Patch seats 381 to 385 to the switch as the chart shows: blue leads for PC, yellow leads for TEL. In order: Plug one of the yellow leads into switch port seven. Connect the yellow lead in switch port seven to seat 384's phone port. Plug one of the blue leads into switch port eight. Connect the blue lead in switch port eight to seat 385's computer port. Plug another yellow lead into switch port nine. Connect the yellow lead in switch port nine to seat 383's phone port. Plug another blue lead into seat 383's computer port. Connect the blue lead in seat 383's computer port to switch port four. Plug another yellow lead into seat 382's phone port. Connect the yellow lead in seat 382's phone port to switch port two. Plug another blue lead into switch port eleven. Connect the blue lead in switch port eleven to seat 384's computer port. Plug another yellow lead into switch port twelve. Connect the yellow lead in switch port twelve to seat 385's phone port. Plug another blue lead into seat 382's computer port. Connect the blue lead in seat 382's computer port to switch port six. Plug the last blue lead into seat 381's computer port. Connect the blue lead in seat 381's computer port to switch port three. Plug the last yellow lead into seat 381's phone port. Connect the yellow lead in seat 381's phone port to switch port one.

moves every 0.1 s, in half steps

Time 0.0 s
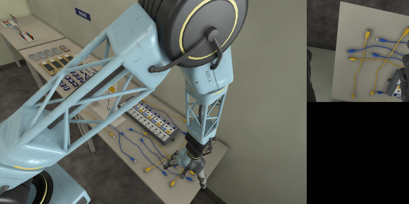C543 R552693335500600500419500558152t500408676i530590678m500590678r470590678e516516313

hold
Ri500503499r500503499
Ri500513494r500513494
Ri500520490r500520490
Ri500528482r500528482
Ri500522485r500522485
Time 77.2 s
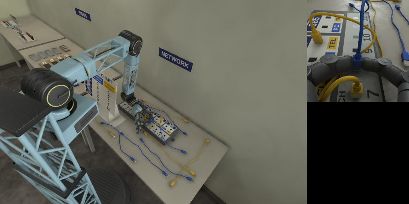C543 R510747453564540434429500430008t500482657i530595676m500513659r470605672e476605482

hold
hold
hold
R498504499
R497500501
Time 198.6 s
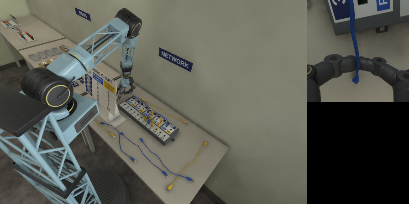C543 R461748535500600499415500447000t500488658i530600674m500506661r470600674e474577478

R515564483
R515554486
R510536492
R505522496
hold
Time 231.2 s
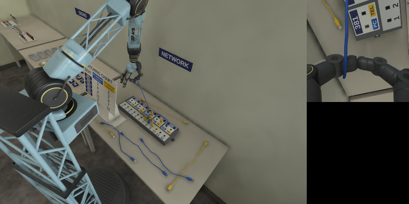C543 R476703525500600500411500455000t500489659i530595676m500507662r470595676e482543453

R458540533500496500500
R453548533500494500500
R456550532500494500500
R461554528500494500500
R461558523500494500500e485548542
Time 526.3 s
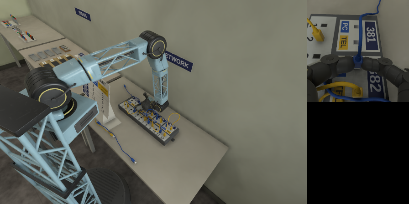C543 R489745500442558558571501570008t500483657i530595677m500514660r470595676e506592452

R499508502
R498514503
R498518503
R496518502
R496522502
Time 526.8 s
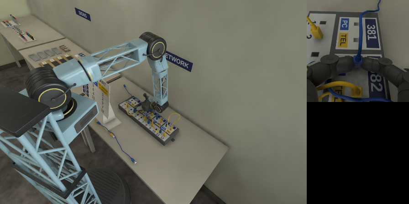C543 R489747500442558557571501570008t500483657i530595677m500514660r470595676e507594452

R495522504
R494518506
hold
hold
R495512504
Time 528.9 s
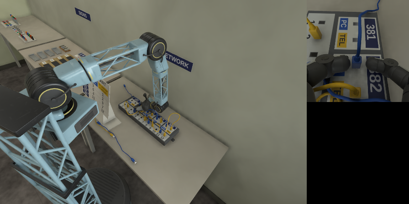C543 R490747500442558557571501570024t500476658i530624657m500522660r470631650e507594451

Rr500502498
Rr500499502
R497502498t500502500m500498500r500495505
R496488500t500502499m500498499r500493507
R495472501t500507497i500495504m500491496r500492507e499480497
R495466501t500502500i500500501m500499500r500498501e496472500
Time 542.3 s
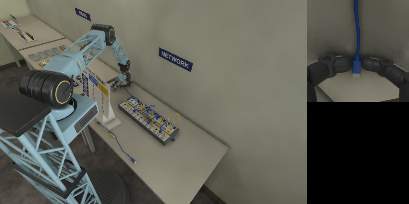C543 R448761577493599512408498461013t500479657i530622659m500516660r470619662e437602498

R501502498530502520500t500500501m500499500
R499502497528502519500i500499500
R499504497527502518500
R499504497525502517500
R498506499525502517500i500497502
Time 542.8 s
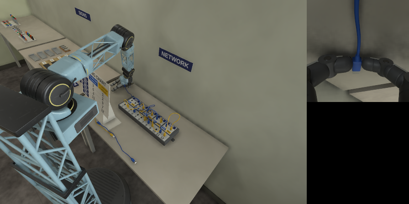C543 R448760577478591535408493461013t500480657i530623658m500516660r470619662e466602487

R500506500523502516500e620560429
R500506500520502514500i500498502
R499506502516502512500
R496506502510500506500
R497506501505500503500i500497503
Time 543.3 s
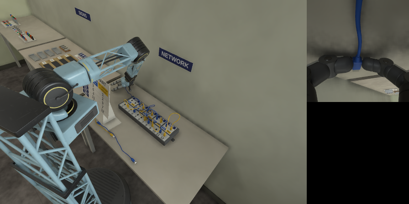C543 R448760577471582549408490461012t500481656i530623658m500516660r470619662e486612474

R497506501
hold
R498506499502500501500
R497510498507502504500
R497510498510502506500
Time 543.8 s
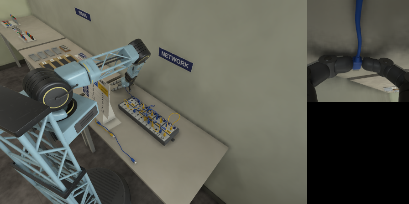C543 R448760577469581551408490461012t500481656i530623658m500516660r470619662e489615472

R497510498509502505500
R496510500
hold
hold
R494484499
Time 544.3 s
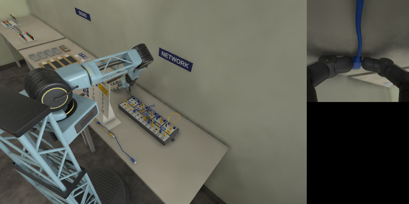C543 R448760577468578553408489461012t500481656i530623658m500516660r470619662e492618468

R496456495498498499500t500502500i500496503m500493496r500503497
R509426477489490503500t500508497i500494505m500485492r500500499e511422493
R522412450478480506500t500512494i500492506m500481489r500497503
R537410433471478506500t500512493i500492506m500482489r500495504
R535416428469480505500t500513493i500492506m500480488r500495503
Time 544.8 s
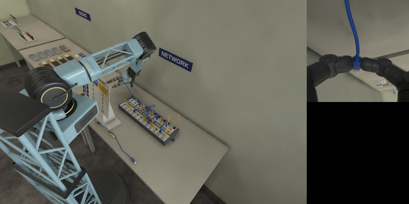C543 R451743568461583540413481454009t500481657i530614666m500513659r470614666e495599466

R534420425467482504500t500514493i500492505m500478486r500495503
R531424419466482503500i500492505r500496503
R532432414463484499500t500515492i500493504m500476485r500493504
R530438409463486497500i500492504e468416502
R528446405463488492500r500497502
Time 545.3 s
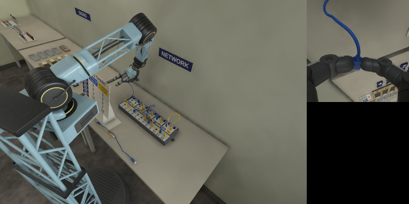C543 R459724546457590509420467450008t500482657i530603673m500513659r470604672e492576463

R529450403462490489500i500494503r500496502
R531456400461492487500i500494503
R533458399461494484500r500498501
R533458399463496481500i500497501r500498501
R536456403465496477500
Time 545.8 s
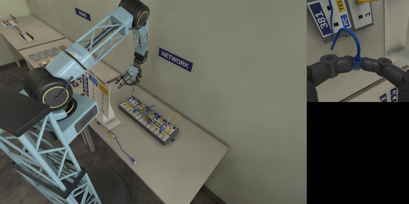C543 R468712520469592478419462456008t500482657i530595676m500513659r470601674e482557463

R540456403464498474500
R542456404465498473500
R542456404464498470500r500498501
R541458406465498468500
R542464404466496464500
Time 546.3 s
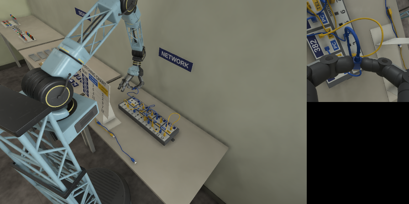C543 R479701494491587452411471465008t500482657i530594676m500513659r470599675e468544465

R544474405466492459500
R543496411466484455500
R542522420467476453500
R534556439471468458500e402574589
R526584455476460463500e396602595
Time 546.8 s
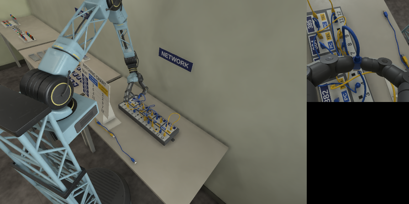C543 R491703472530568433411495455008t500482657i530594676m500513659r470598675e449549479

R518598469481458468500e411616585
R515600479485458475500e426622571
R511604485491470483500
R505612491496484491500
R502600497
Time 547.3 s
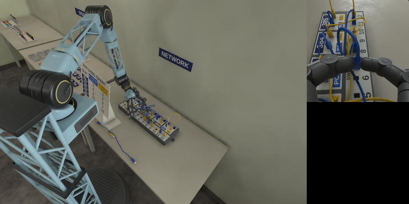C543 R495729467559552438426503432008t500482657i530594676m500513659r470598675e433580496

R499580497500496500500
R500548500
hold
R500502500
hold
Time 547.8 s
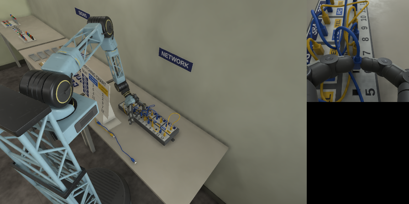C543 R495741467560551439427503431008t500482657i530594676m500513659r470598675e433591498

hold
R502500501
R503500502500500507500
R506500501499498513500
R504502500500498512500
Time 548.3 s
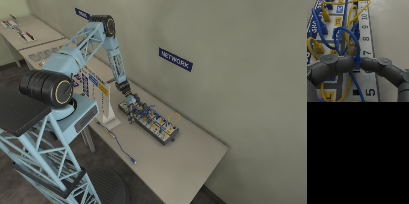C543 R496741467558555439428499431008t500482657i530594676m500513659r470598675e436589497

R501508498500500504500
R498508499
R501510498
R504510498
R504508498
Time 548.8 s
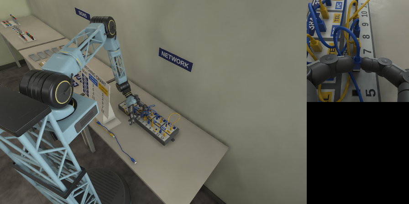C543 R496743467557555439428499431008t500482657i530594676m500513659r470598675e437591497

R500504500
R500502500
hold
hold
R500504500
R500508500
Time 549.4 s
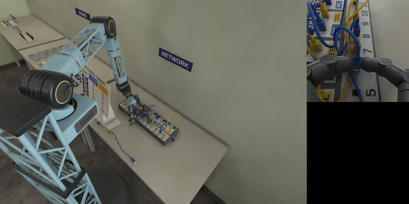C543 R496744467557555440428499431008t500482657i530594676m500513659r470598675e437591497

R500510500
R500510500
hold
R501506498
hold
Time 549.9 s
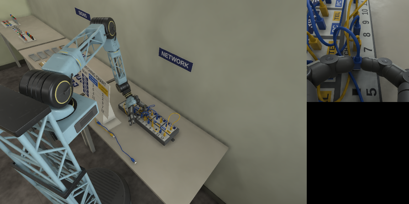C543 R496744467557555440428499431008t500482656i530594676m500514659r470598675e437592497

hold
R501508498
R501510498
R501510498
R501510498
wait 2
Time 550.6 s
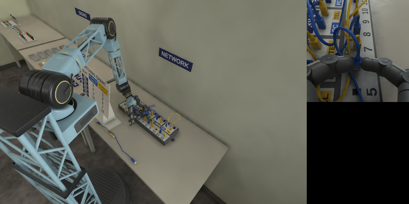C543 R495745467557556440428499431008t500482656i530594676m500514659r470598675e437593497

R501506498
R501502498t500511495i500508496m500482490r500506496
Rt500502499i500517491m500495497r500518488
R502500497t500497501i500526483m500505501r500519488
R502490497t500496501i500521486m500506501r500519487
R503478495t500496502i500515489m500506501r500512490
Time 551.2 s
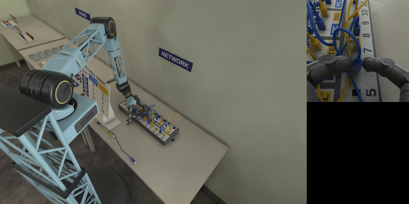C543 R496743467557555440428499431015t500480657i530620661m500518660r470620661e437592497

R504474498t500496502r500507494
R504478498t500498501m500501500
R501488498t500499500r500505496
Rt500501500m500499500
Rt500501500r500502498
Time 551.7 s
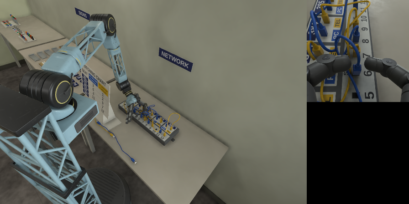C543 R496740466557555439428498431019t500478658i530625657m500520660r470625657e437587497

hold
Rt500502500m500498500
Rt500505500m500495500
Rm500495500
Rt500504500m500495500
Rt500504500m500495500
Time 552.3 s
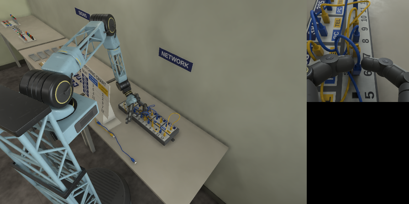C543 R496740466557555439428498431009t500483658i530625657m500514660r470625657e437588497

R501500498t500504500m500495500
Rt500504500m500495500
Rt500504500m500495500
Rt500500499m500499499
Rt500504497i500498501m500493496r500497503
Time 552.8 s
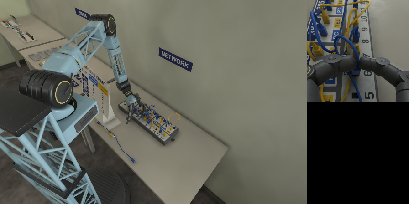C543 R496740466557555439428499431003t500485659i530624657m500511661r470625657e437588497

Rt500508494i500495504m500486492r500493506
Rt500512493i500492506m500482489r500493506
Ri500492506r500492506
Ri500492506r500492506
Rt500509495i500492505m500485491r500492506
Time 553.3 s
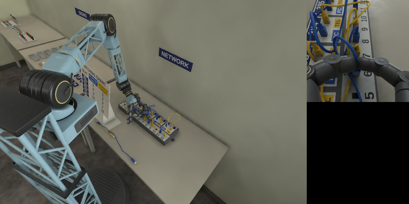C543 R496740466557555439428499431000t500487657i530614665m500509659r470614666e437587497

Rt500510494i500492505m500484490r500492505
Rt500511493i500492505m500482489r500492505
Ri500492505r500492505
Ri500492505r500492505
R500506500t500511494i500492504r500493504
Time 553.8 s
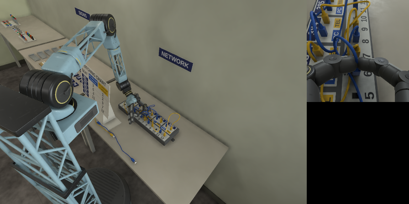C543 R496740466557555439428499431000t500487657i530602673m500508659r470602673e437587497

R500510500i500492504
R500514500i500494503
R499520497i500496502r500498501
R502520497r500498501
R501520498
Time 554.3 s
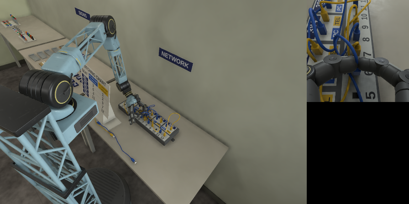C543 R496742466557555439428499431000t500487656i530595676m500509659r470598675e437590497

R502520497499500502500
Rm500482490r500499500
hold
hold
R498510499r500498501
R498504499
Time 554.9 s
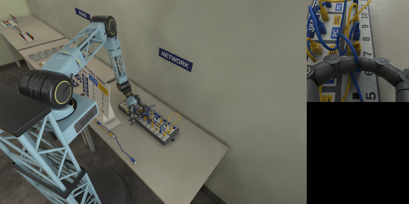C543 R496742466557556439428498431000t500487656i530595676m500509658r470597676e438590497

R498502499
R498500499
R498500499
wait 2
Rt500511494
Rt500506496i500507496m500489493r500508496
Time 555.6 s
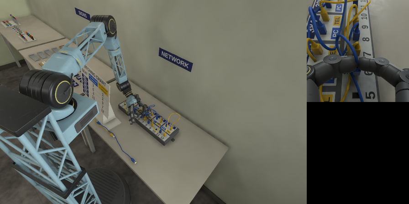C543 R496741466557555439428498431000t500487657i530595676m500509659r470595677e438589497

Rt500497499i500520489m500502498r500520488
Rt500490501i500522487m500511501r500521487
Rt500490501i500521486m500513501r500516489
Rt500490502i500514489m500512502r500514490
Rt500495501m500505501r500510492
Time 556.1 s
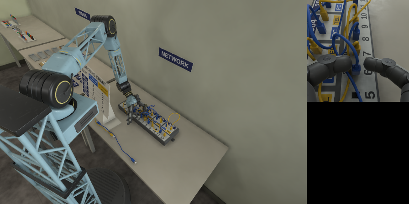C543 R496742466557555439428498431020t500478658i530621660m500521660r470618662e438590497

Rt500498500
hold
Rt500501500m500499500
hold
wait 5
R494494506t500497500m500503500
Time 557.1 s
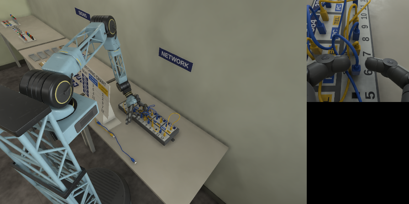C543 R496742466557555439428498431022t500476658i530625657m500522660r470625657e438590497

R487490511501500498500
R476484518m500502500
R465476521501500498500t500499500
R448456525
R436436523
